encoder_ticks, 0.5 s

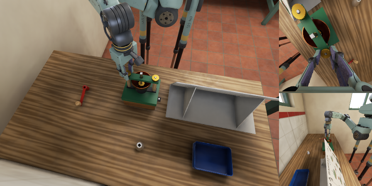R joints 85 111 -69 120 119 -96 162, 579 -120 208, 0 0 -100, 85 -53 0, 28. Torso joints 618. Base. Camera 932 11 725, -45 -11 -89, -19 98 -2
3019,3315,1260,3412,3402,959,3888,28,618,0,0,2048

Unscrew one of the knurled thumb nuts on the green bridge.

2987,3247,1293,3411,3361,892,3400,19,618,0,0,2048
